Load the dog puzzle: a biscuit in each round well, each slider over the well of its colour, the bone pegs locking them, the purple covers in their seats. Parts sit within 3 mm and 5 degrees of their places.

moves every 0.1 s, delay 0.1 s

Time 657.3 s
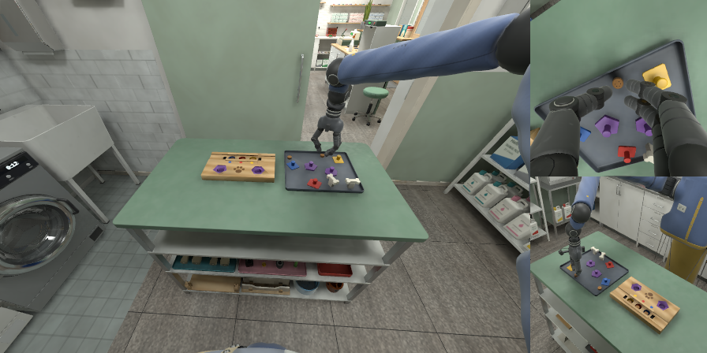C542 R571627440500600500585500447020t500478677i515521678m485521678e618506346

R497513499
R497515499
R498511499
hold
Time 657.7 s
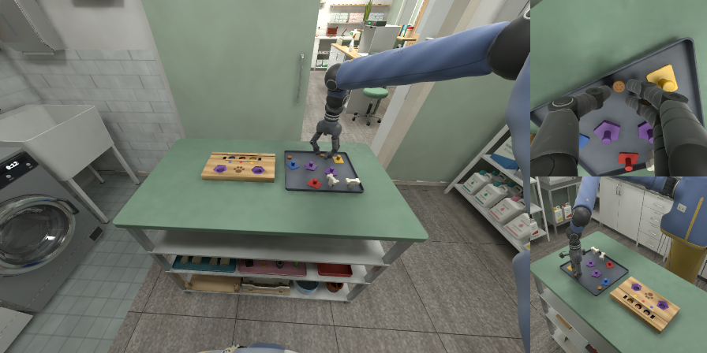C542 R570632440500600500585500447024t500476677i515523678m485522678e618509347

R499500499
hold
hold
hold
Rt500505500i500495500m500495500
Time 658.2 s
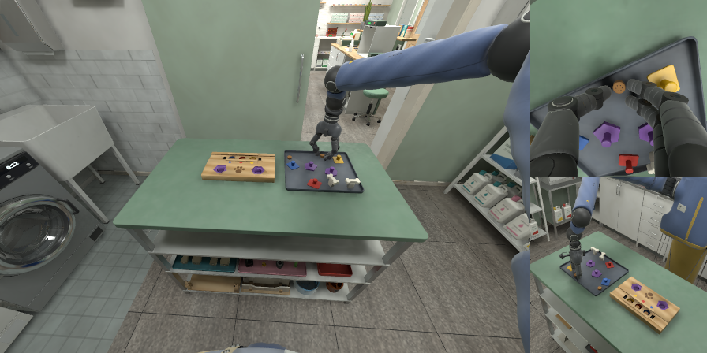C542 R570633440500600500585500447024t500476677i515523678m485523678e618509347

hold
Rt500505500
Rt500505500i500495500m500495500
Rt500505500i500495500m500495500
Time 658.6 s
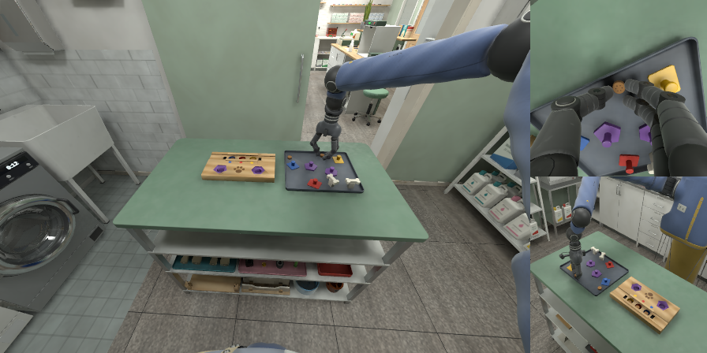C542 R570632440500600500585500447014t500481677i515518678m485517678e618509347

Rt500499500i500501500m500495500
Rt500499499m500495500
Ri500501499m500495500
Rm500495500
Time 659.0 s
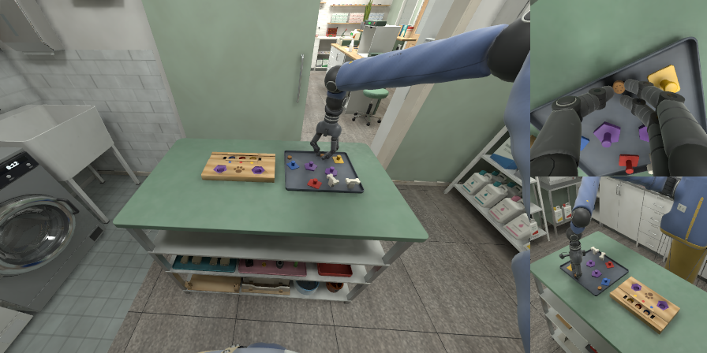C542 R570633440500600500585500447012t500481676i515519678m485511678e618509347

Rm500495500
Rt500502500i500498500m500501500
Rt500504499i500496499m500499499
hold
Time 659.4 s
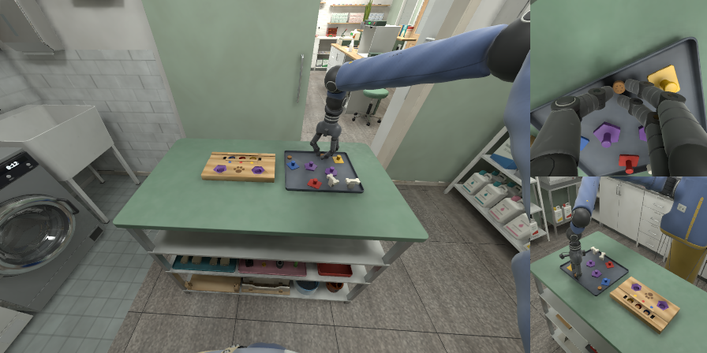C542 R570633440500600500585500447010t500481676i515519678m485509678e618509347

Rt500504499
hold
Ri500496499
hold
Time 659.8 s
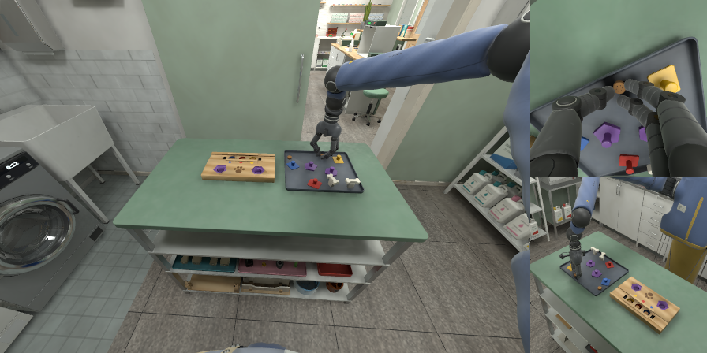C542 R570633440500600500585500447008t500482676i515518678m485508677e618509347

R499494498
R499485498
R498471499500506500500
R497457499499518500500
R488453496498528500500
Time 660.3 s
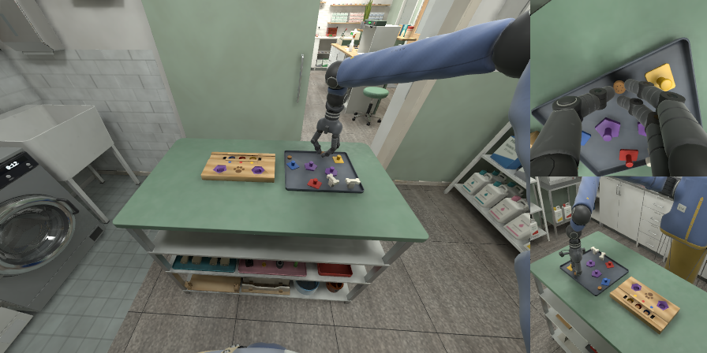C542 R570625439500600500581500442008t500483676i515519678m485508677e618505345

R473457493498533501500
R459471490498535501500e482491505
R450485488498536501500e477491507
R445495487498536501500e479500510
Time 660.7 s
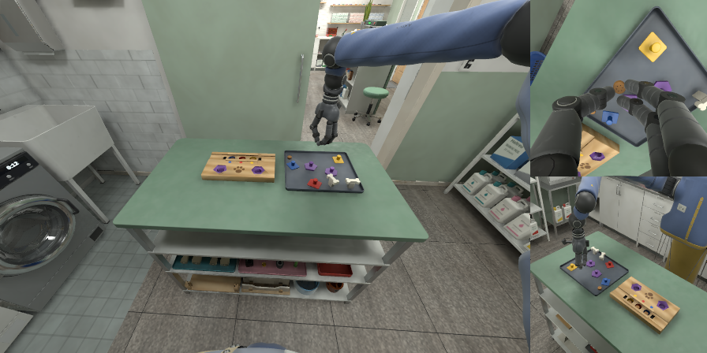C542 R558610437498600498546499411008t500483676i515519678m485508677e612499346

R444498486498536502500e483508512
R446499486499535502500e482503510
R445499486499535502500e482503509
R445499485499535502500e484509510
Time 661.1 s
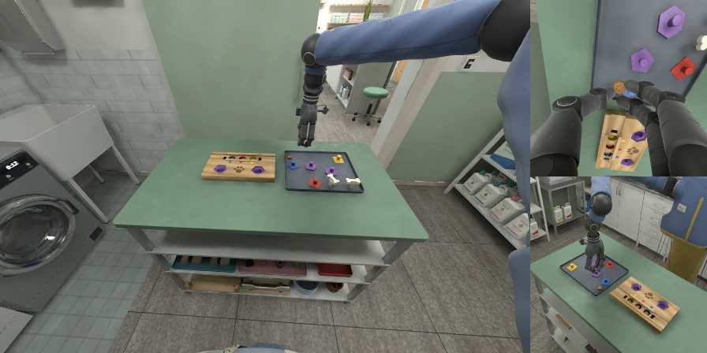C542 R536610432496600498496498400008t500483676i515519678m485508677e605500349

R444499485499536503500e485515512
R445499486500536503500
R445498486500535503500e480507510
R445499485500535502500e473500509
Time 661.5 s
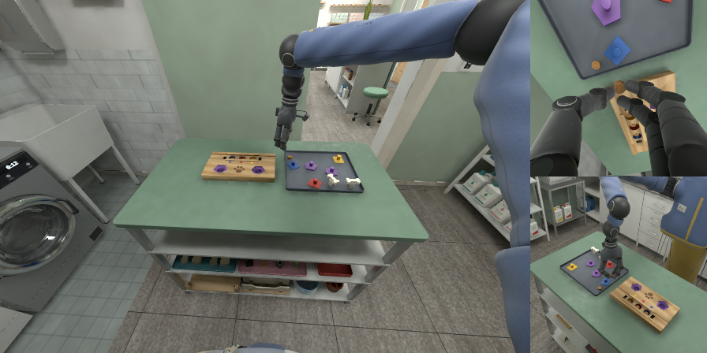C542 R513610426492600502448497415008t500483676i515519678m485508677e598504353

R444498485501536502500e471502510
R444499486501536502500e468500509
R445500486501535502500e464496507
R445498486501535502500e461500508
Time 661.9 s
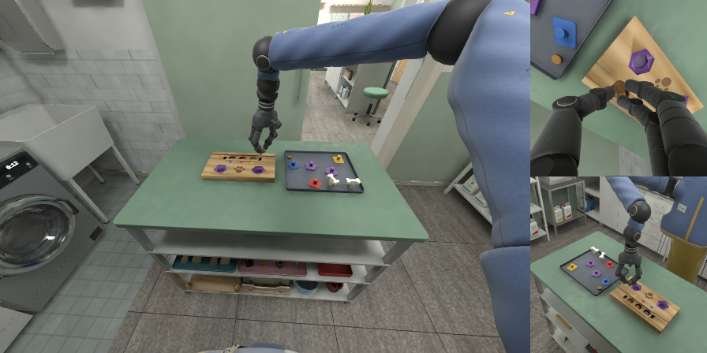C542 R490610421492599507413496452008t500483676i515519678m485508677e584502357

R445499485501535502500e459505509
R444499485501536502500e452498506
R444499486502536501500e446493503
R446503486502535501500e443490499
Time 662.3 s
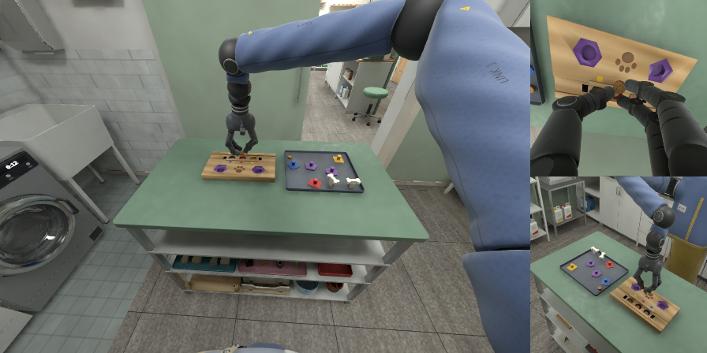C542 R468610415495599512400495500008t500483676i515519678m485508677e564500359

R451513487502533500500e444502501
R464518490502526500500e457513504
R479520494501515501500e477518506
R493515498500506501500
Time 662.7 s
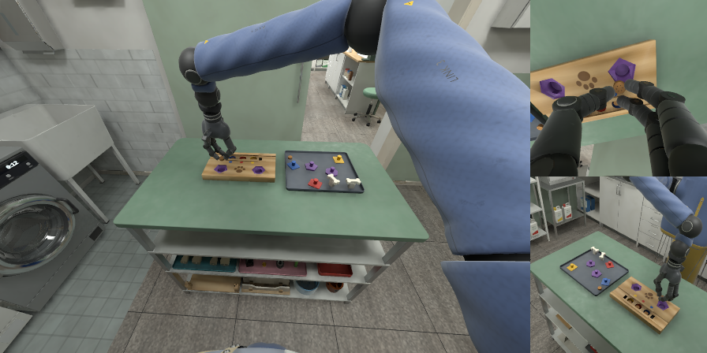C542 R451616411501599515409495541008t500483676i515519678m485508677e547502360

hold
hold
R499498498
hold
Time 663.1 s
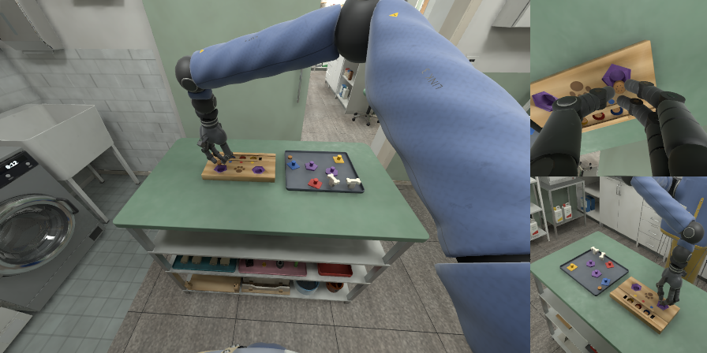C542 R450618411501599515410494543008t500483676i515519678m485508677e546503360

hold
hold
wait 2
R500499499
hold
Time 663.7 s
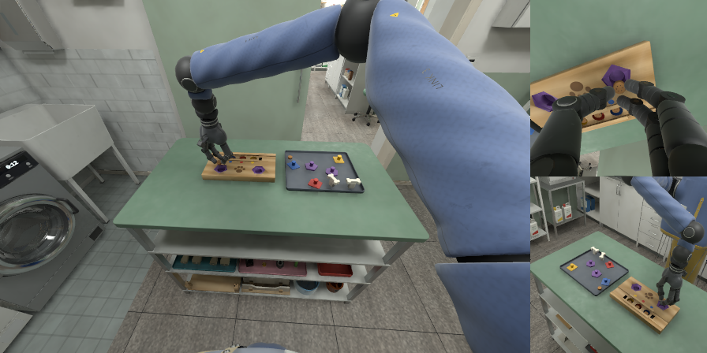C542 R450618411501599515410494543008t500483676i515519678m485508677e546503360

hold
hold
R501507499501501500500
R502515499
R501517499
